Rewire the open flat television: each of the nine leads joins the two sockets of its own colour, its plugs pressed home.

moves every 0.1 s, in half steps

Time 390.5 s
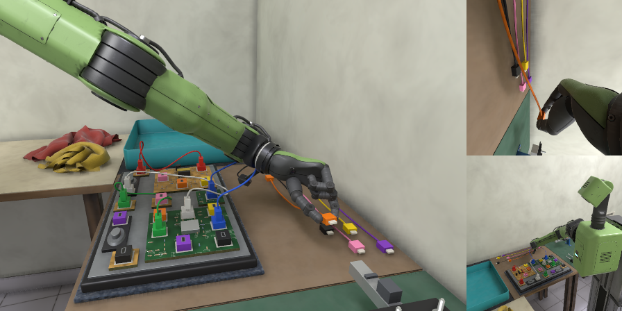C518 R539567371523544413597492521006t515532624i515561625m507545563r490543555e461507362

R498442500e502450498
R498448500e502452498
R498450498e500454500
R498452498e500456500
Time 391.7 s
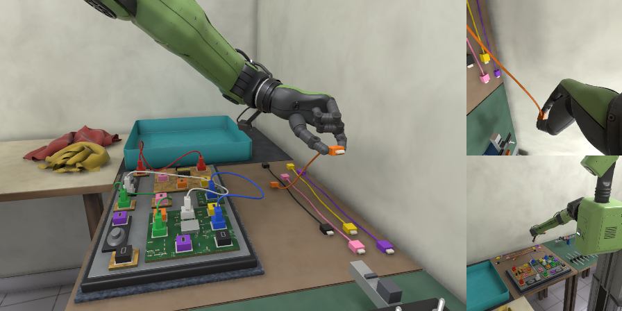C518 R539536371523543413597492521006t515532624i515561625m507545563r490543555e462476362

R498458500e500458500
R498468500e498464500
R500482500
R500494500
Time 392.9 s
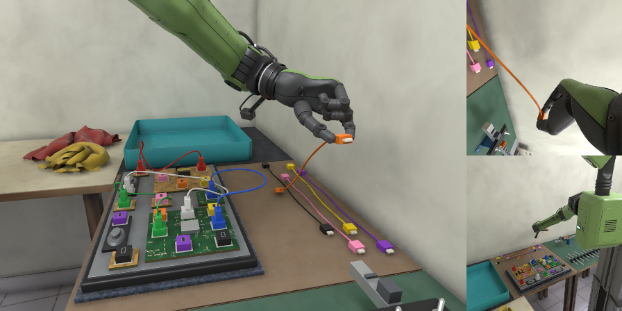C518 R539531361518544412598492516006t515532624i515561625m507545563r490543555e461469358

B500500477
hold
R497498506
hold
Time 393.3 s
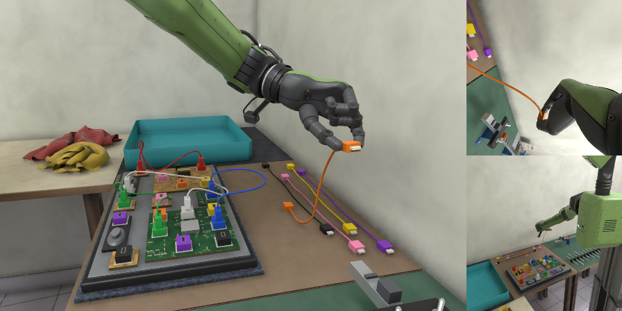C518 R538531355516544412599492514006t515532624i515561625m507545563r490543555e461469353

hold
hold
hold
R474506510503500496500
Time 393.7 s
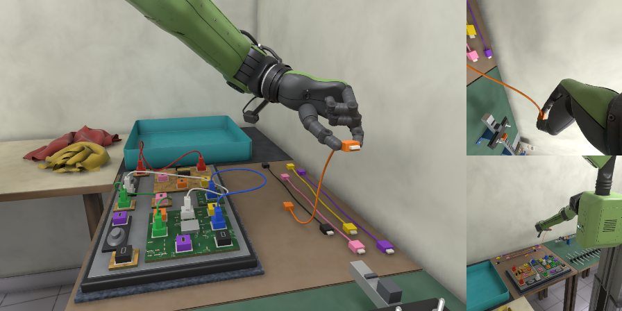C518 R538531356516544412599492514006t515532624i515561625m507545563r490543555e461469353

R445512523507500493500
R417518532514500488500
R398520535525502484500
R390522536536504480500
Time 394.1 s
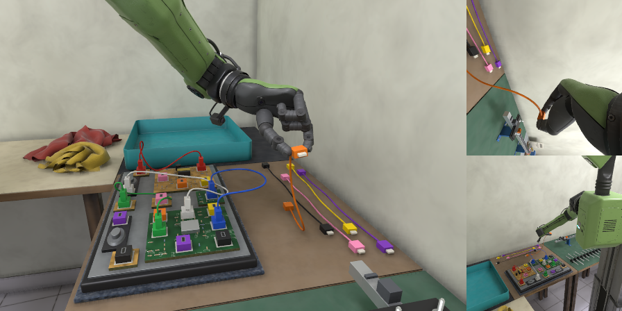C518 R520535363521555419597480512006t515532624i515561625m507545563r490543555e459469347

R391520534544506479500
R393520534552512479500
R397520533558516480500
R405518530558522482500
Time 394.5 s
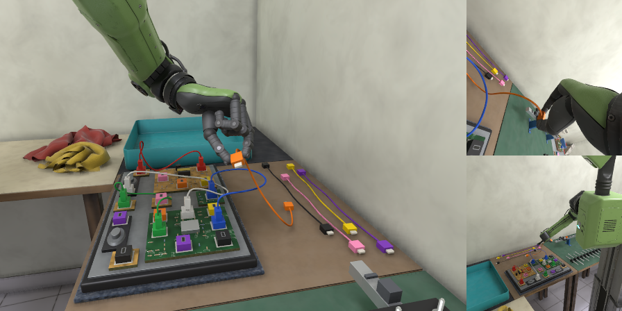C518 R497540371525579444593464492006t515532624i515561625m507545563r490543555e455468340

R410518527558528484500
R416520526557532486500
R419518524555536487500
R421518523552538491500
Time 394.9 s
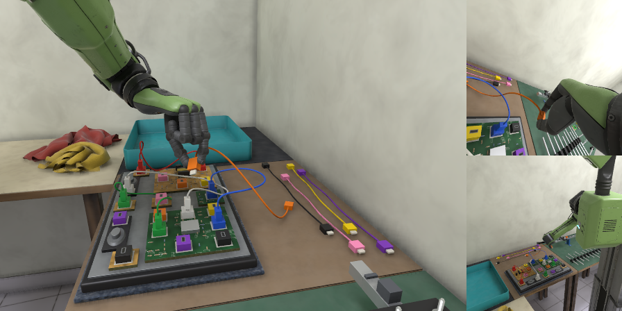C518 R479544377524594474583466455006t515532624i515561625m507545563r490543555e449474335

R423518523550540493500
R423520525548544494500
R420524527545548496500
R422530527543550497500
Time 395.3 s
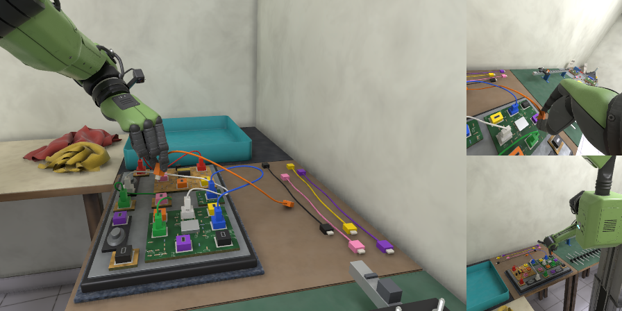C518 R465548382524597497564482425006t515532624i515561625m507545563r490543555e438484333

R426540528539552499500
R443552524526548501500
R466558520514542500500
R485554516506530501500
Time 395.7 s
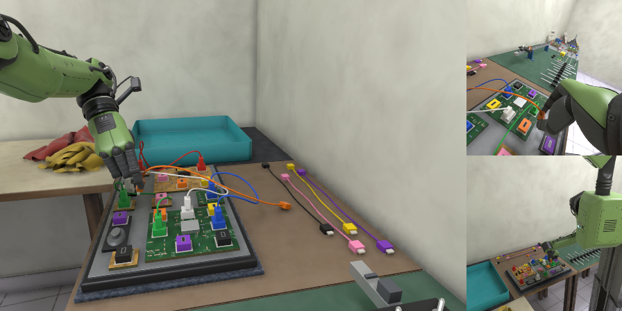C518 R453558388527596509533499406006t515532624i515561625m507545563r490543555e425496338

R498542510500520502500
R501526504498510502500
R502514500500504500500
R500506500500502500500
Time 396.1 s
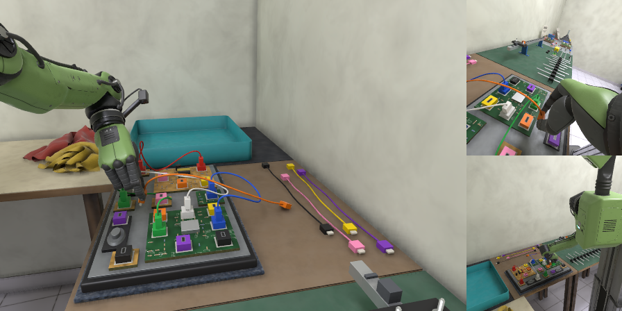C518 R453565389527596506524499403006t515532624i515561625m507545563r490543555e422500343

R500502500
hold
hold
R522506504498502498500
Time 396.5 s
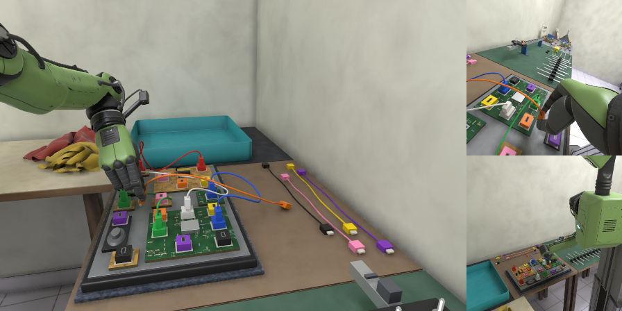C518 R453565389527596505523499403006t515532624i515561625m507545563r490543555e422500343

R541512507497504493500
R541514509
R531514508498500498500
R520512503
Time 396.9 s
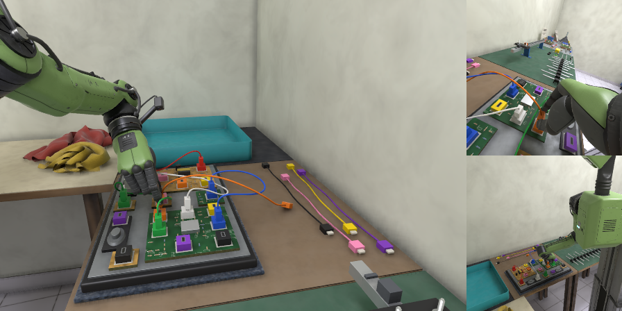C518 R461569391530595503522496402006t515532624i515561625m507545563r490543555e425501347

R508510501
R502508500
R498506500
R498504500500500500500
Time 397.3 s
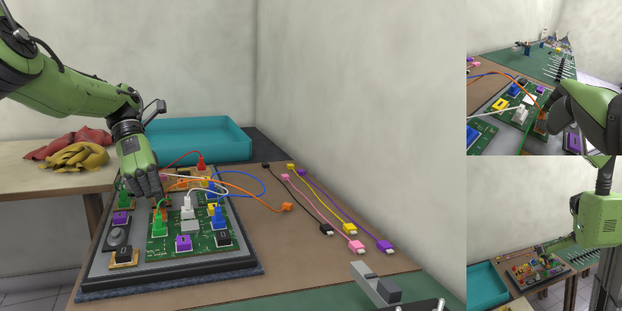C518 R462570391530595503522497402006t515532624i515561625m507545563r490543555e425501348

R498504500
R496502499500500500500
R494502499500500502500
R492502499
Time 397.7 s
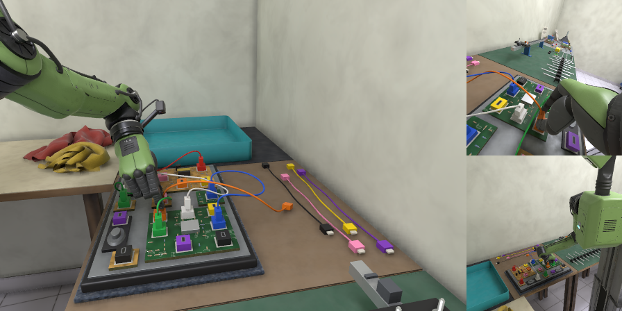C518 R461571391529596503522497402006t516532624i515561625m507545563r490543555e425501348

R492502499
R492502497
R490504496500500502500
R490504498
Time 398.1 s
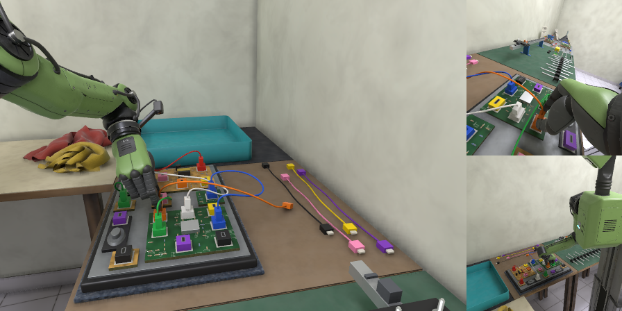C518 R460571390528596503522497402006t517532624i515561625m507545563r490543555e424501348

R492504499
R498504498
hold
R502502500
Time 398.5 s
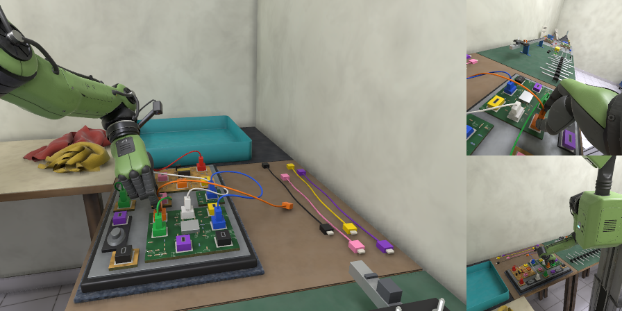C518 R459571390528596503522497402006t517532624i515561625m507545563r490543555e424501348

R502502500
R502504498
hold
hold
Rt500522492i504478491
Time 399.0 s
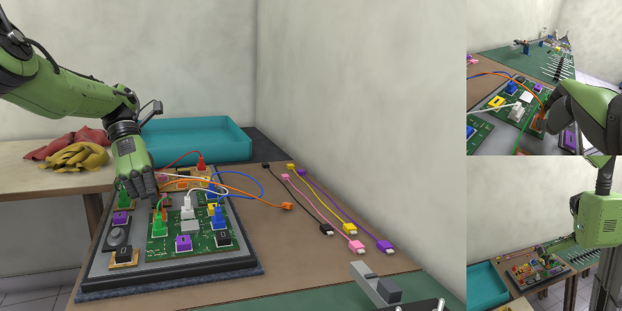C518 R460571390528596503522497402006t516532624i515561625m507545563r490543555e424501348

Rt502534485i507467484m500500501r500500501
Rt502537482i507464481
R501502496500496500500t503537482
R501502494502494500500
R499504494505504497500i507464480m500500499r500500499
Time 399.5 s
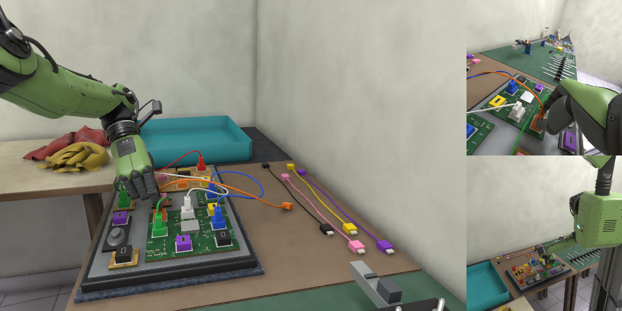C518 R460571390528596505524498403005t516532624i516561625m507545563r490543556e424501346

R499504496503516492500
R499504504496512497500
R500502510491500506500
R503504509490488512500
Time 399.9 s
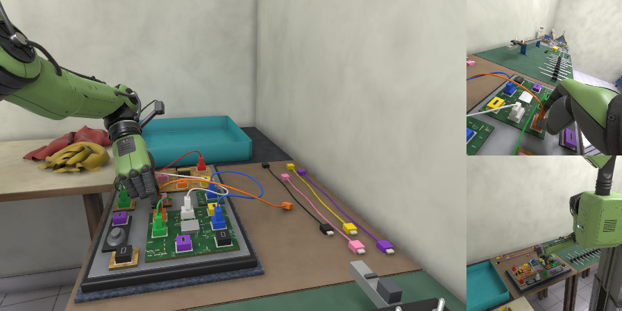C518 R460571391528596501519495402005t516533624i516561625m507545562r490543555e424502349

R504504503494482511500
R501506494506488501500
R498508487514500492500
R499508492503510494500
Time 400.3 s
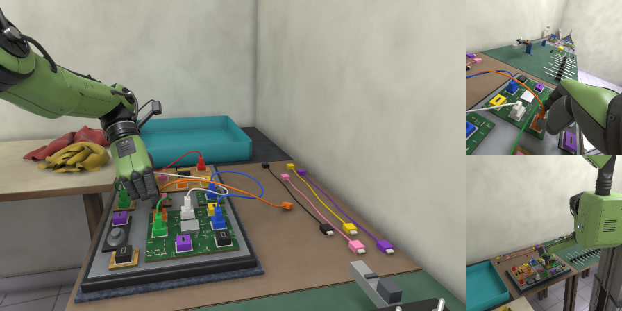C518 R460571390528596506524499403005t516532624i516560625m507545562r490543555e424500346

R502508500490514500500
R499508504496512499500
R498508502507508495500
R501510496504492503500
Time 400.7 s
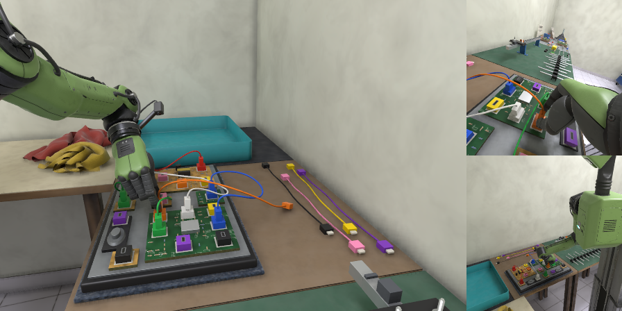C518 R460571390530595503517498401005t516533624i516561625m507545562r490543555e423502349

R505510495492480513500
R505510497494484509500
R502512498504498501500
R501512496502506498500
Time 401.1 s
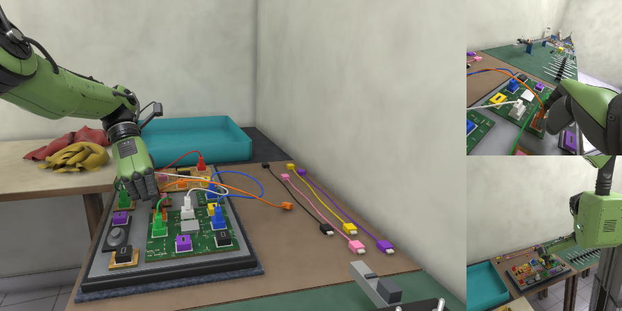C518 R460572390527596505525498403005t517533624i516561625m507545562r490543555e424501347

R501510496498506500500
R501510496498506500500
hold
R501508496500502500500
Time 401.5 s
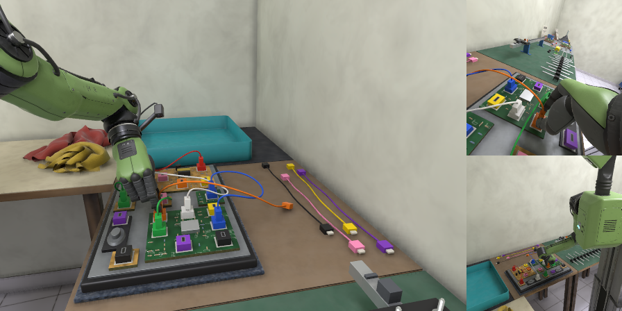C518 R460572390527596503522497402005t517533624i516561625m507545562r490543555e424502348

R503508496
hold
hold
hold
hold
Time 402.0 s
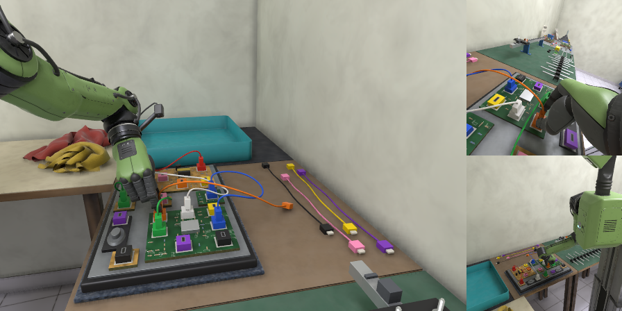C518 R460572390528596503522497402005t517533624i516561625m507545562r490543555e424502348

R501510494502496502500
R501512492504494503500
R503514494500502500500
R502516498496512499500
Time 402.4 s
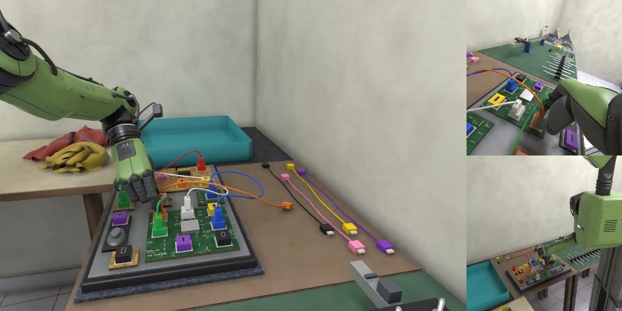C518 R460573390528596504522498402005t517532624i516560625m507545562r490543555e424501347

R503518496496506501500
R503518492500498502500
R503520492502496502500
R503522492
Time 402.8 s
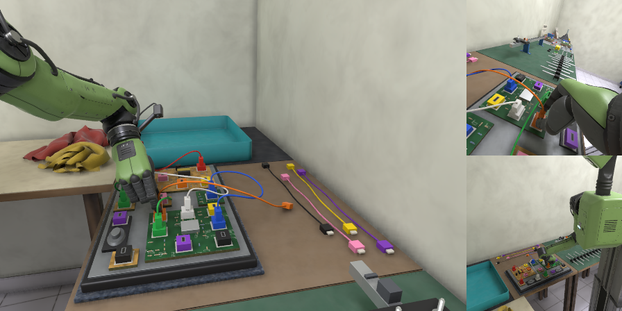C518 R459573390528596504522498402005t517532624i516560625m507545562r490543555e423502348

hold
hold
R503516496t501520493i503481493
R503510496t499500500i500499500
R502506498t500499500i500501500
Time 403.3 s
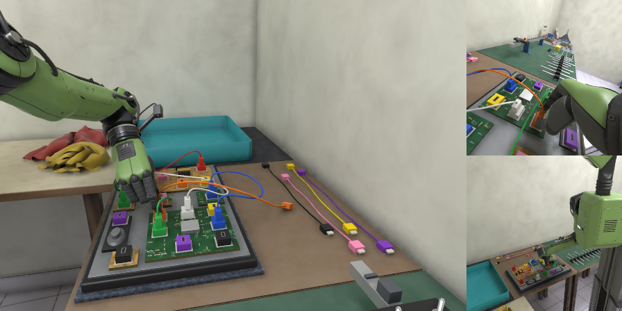C518 R459573390528596504522498402006t517531624i517561625m507545562r490543555e423502348

R502502500500500500500t500498500i500503500
R500498502t500498500i500503500
R498492500t500495500i500506500m500499503r500499503
R492470499502492498500t499495500i499505500m500499507r500499505
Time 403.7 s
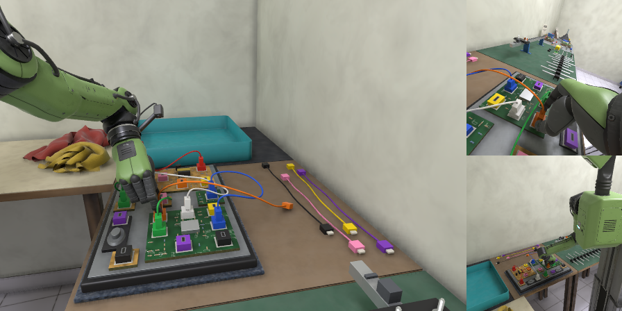C518 R459572390528596504522498402012t517528624i516565625m507544563r490543556e423502348

R490442496507484495500t498497500i499503500m500498507r500499505
R500412498508476491500m500500506r500499505
R514392502506470487500m500500502r500499505
R539394511503464484500m500500502r500499504
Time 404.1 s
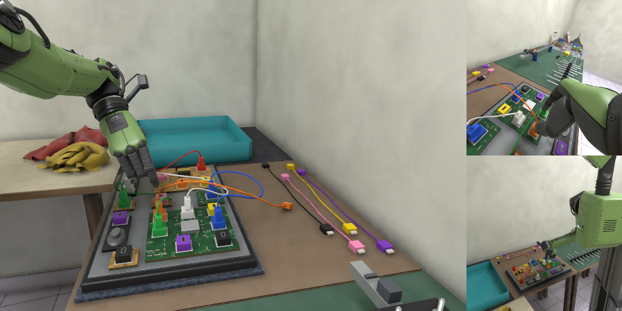C518 R460555390532594514538501407016t515525624i515568625m507543571r490541563e430493337

R562408517495460481500m499500502r500499503
R576428517487452483500
R573446513478444488500m500500502
R561458509471440491500m500501502
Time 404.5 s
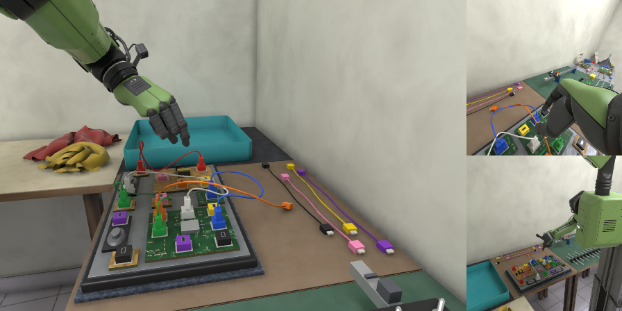C518 R472540394537591519563490423016t515525624i515568625m506543572r490540566e448475335

R547464510468438494500
R537472511464442496500
R531478509460446497500
R524482512458446497500
